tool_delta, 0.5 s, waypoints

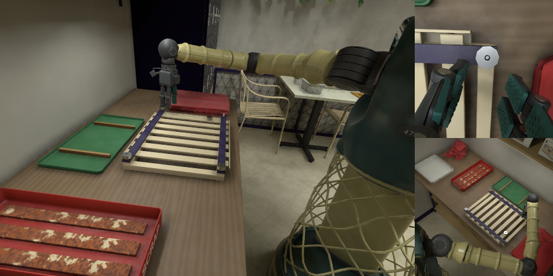R -154 371 993, -1 100 1, 34 0 94, 46. Base. Camera 457, 4 49 87, 100 -8 0

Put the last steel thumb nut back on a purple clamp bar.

R363508497499500570500 B500500500
